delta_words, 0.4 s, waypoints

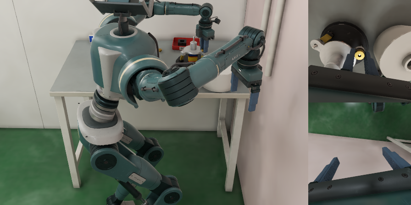R 275 661 970, 0 100 0, -29 0 96, 110. L 244 854 1710, 0 100 1, 40 0 -92, 24. Base. Camera 977, -1 57 82, 100 2 0

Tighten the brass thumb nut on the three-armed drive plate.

R right 0 L down 1 ccw 1 close 10 B500500500
